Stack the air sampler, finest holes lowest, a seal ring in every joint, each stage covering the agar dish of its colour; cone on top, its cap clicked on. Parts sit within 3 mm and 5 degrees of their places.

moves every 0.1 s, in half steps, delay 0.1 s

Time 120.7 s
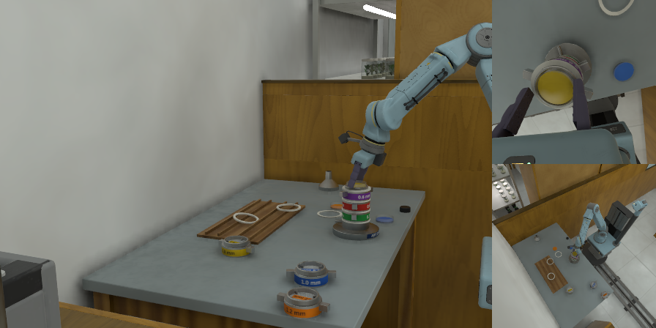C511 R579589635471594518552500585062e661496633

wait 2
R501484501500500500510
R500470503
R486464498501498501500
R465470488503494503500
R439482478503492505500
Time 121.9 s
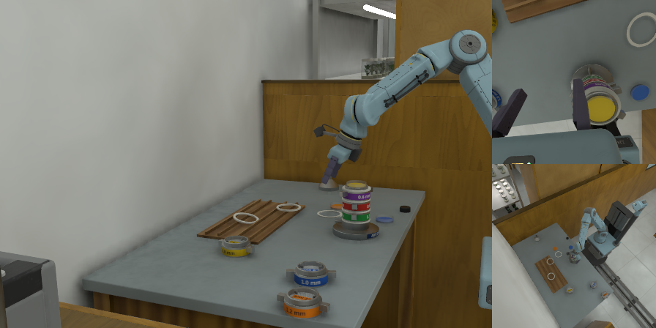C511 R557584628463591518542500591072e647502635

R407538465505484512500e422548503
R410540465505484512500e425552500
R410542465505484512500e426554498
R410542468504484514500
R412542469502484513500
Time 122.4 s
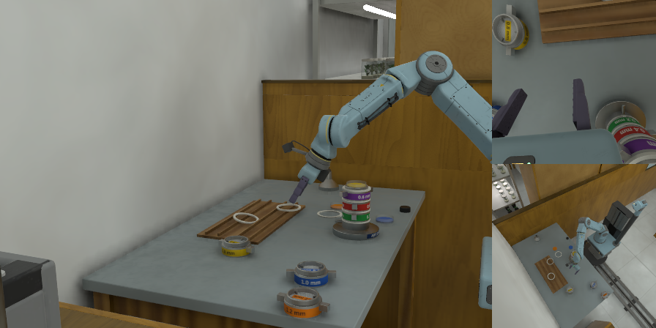C511 R531595619451586516529499596072e625516636

R410542468502484513500
R410540468502486513500
R412536467501486511500
R412532467502486510500
R415528469502488510500
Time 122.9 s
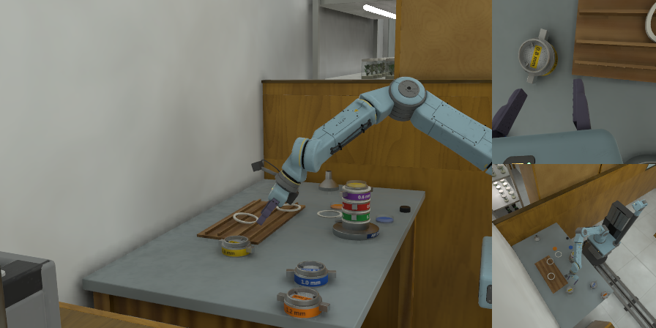C511 R507606610441580510516500599072e607533632

R429520474500490508500e457566483
R447512482500494506500
R471504493
hold
hold
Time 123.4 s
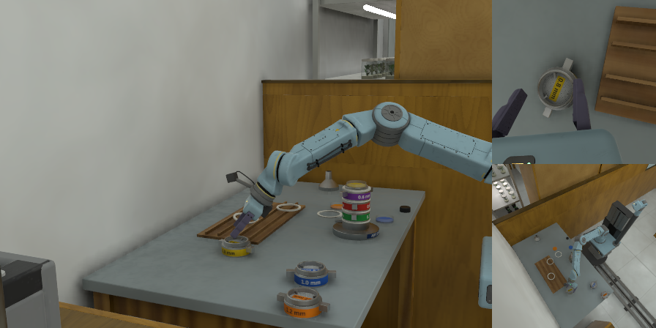C511 R491611603436577506509499600072e597548627

hold
R500512500
R500524500
R499528499
R500522500
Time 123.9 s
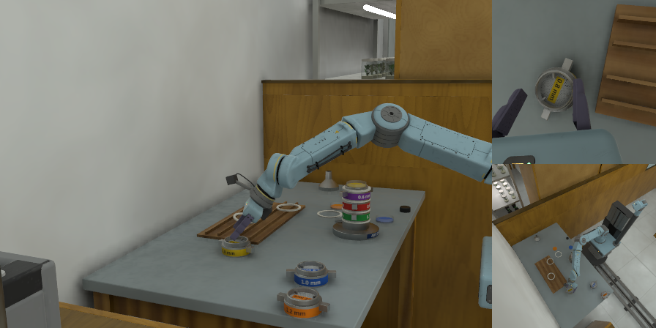C511 R491613604436577506509499600072e597549627

R500516500
R500512500
hold
hold
R500500500
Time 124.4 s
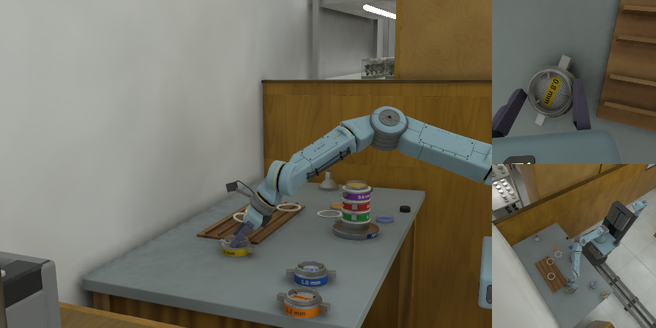C511 R491617604436577506509499600072e596551627

hold
R500500500500498500487
hold
hold
R500500500500500500493
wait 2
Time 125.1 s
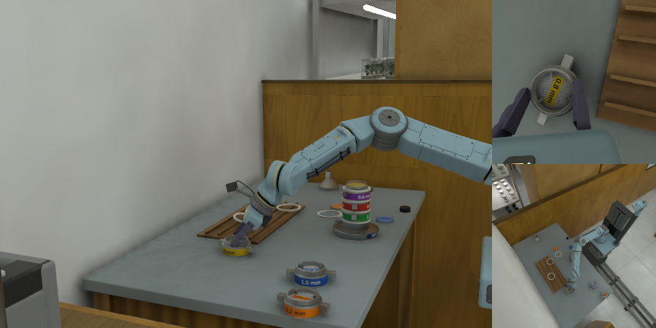C511 R491617604436577505508499600063e596551627

R500490500500500500504
R504478501
R519472506
R539470513499502501500
R559466521
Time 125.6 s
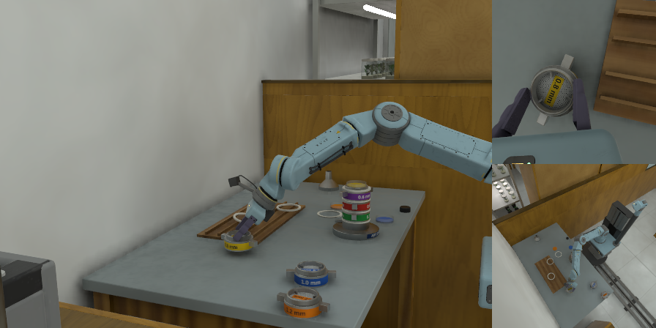C511 R494613605436577506508499600063e598548628

R575458524e556430534
R582452528e564426533
R584450529501502499500e569426527
R582448528e572426519
R582446528499502499500e576430514
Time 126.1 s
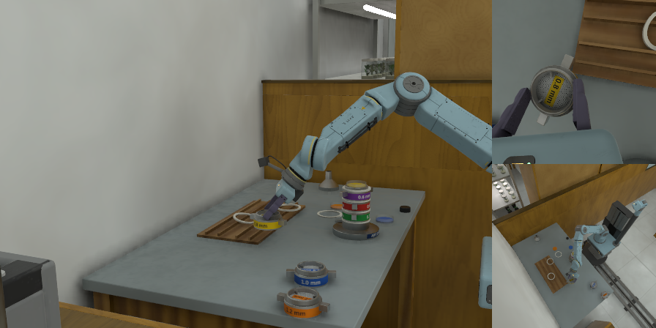C511 R514601612436576507509499600063e613528636

R581444527e579432511
R582444528500502500500e583436507
R581446527
R582446528500502500500
R582446528
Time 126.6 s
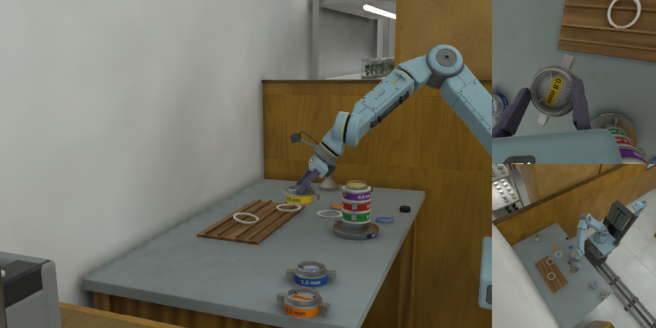C511 R537586619436576507510499599063e635510638

R582450528499502499500
R587454529
R588460531500502500500
R590474532
R584490529e578468467
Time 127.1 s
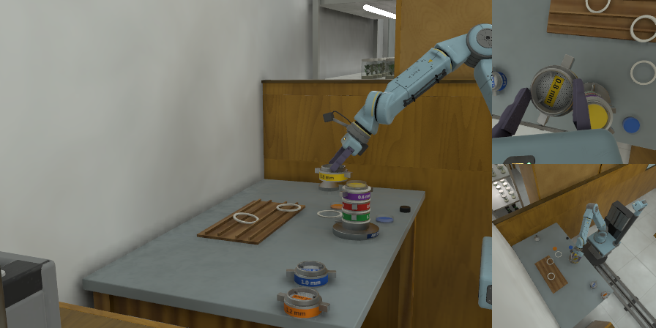C511 R560574627436576508512499599063e661497635

R566508525e550476465
R546518514500502500500e527488476
R525514509e512496489
Re503500500
R500500500
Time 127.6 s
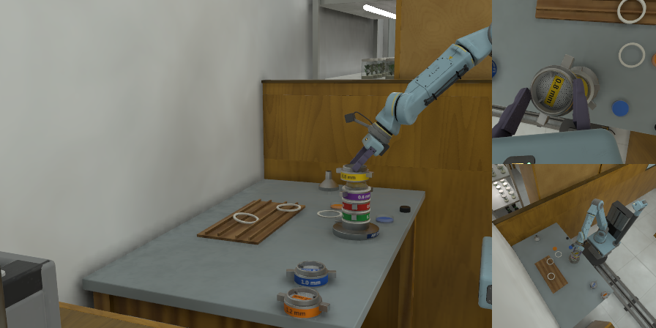C511 R574576632436576509513499599063e674492628

hold
R500500503500500500508
R505504515
R511508526
R511512526
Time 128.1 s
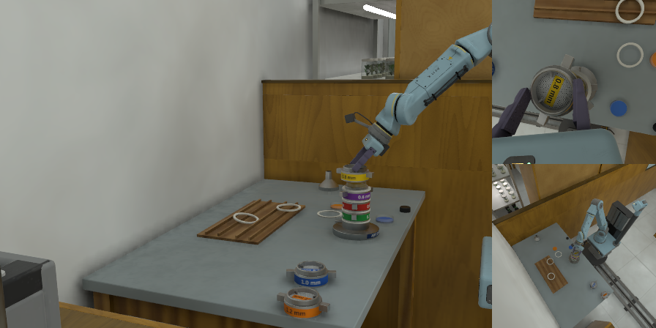C511 R574577634436577509513499599063e674492629

R507516517
R503518508
R501518501
R500516500
R500514500
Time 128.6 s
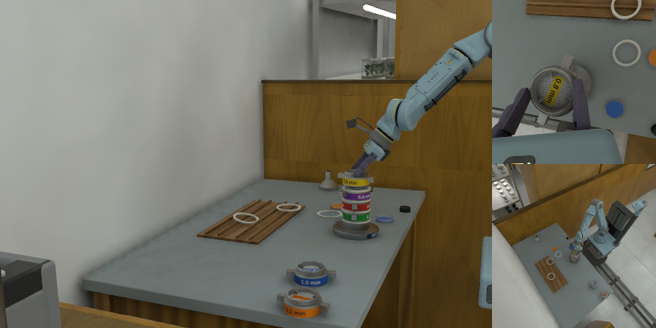C511 R576582637436577509513499599063e673492630

R501510499
R501508499
hold
hold
hold
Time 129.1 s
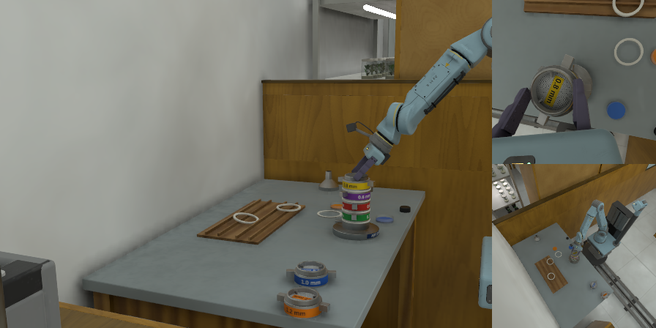C511 R576584637436577509513499599063e670491626

R500500500500500500510
hold
hold
hold
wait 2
R500486503
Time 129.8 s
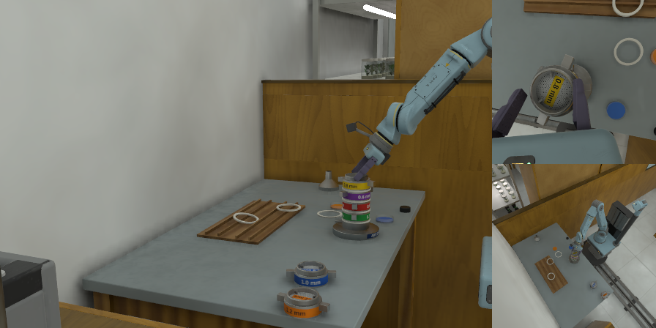C511 R576584637436576509513499599072e670491626

R496470504
R479472508
R454488507501498499500
R430506509
R416516513501500499500
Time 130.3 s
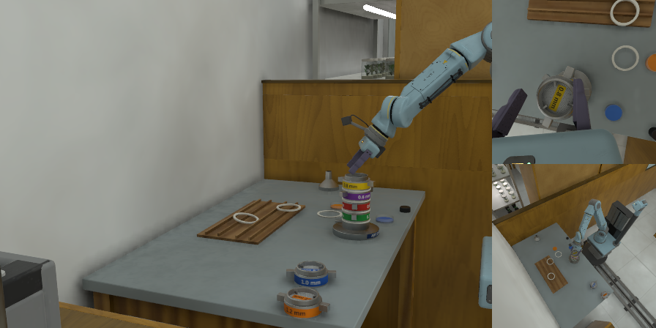C511 R571579638437577509512499599072e671495635

R406526512503500497500
R404532514503498497500
R406538515
R409540515501498499500
R407542514503498497500
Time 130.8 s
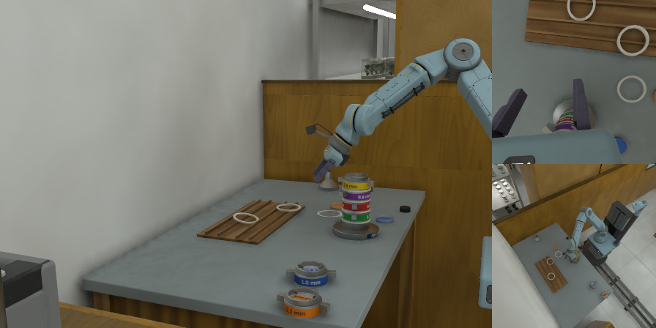C511 R543588643439578509511497599072e644511648

R406544515e418574526
R409544515501498499500e422576518
R412544515503498497500e424578510
R407546514e422584503
R409546512503500500500e425586497
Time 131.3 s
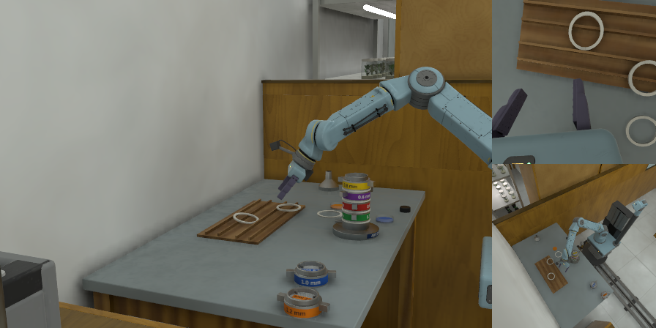C511 R521598646441580510510495599072e627528652

R413546513503498500500
R416544513503498500500
R434538511
R454532507
R476518506500500500500
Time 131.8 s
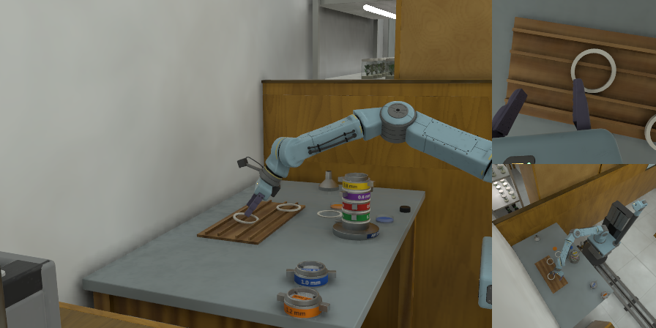C511 R499611649442581510509493599072e608551649

hold
hold
hold
R500500500501500501460
R500500500501500501460
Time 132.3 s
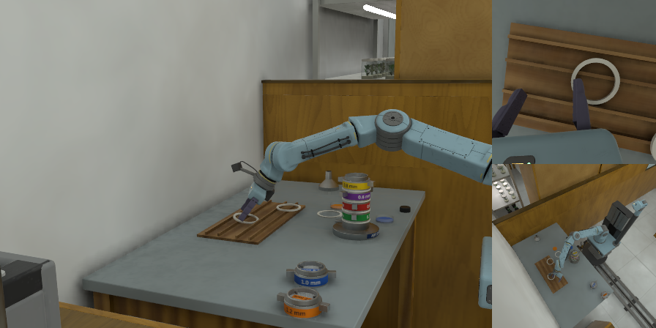C511 R496613650442581510509493599072e605555647

R500500500500500500460
R500500500500500500460
R500500500500500500470
hold
hold
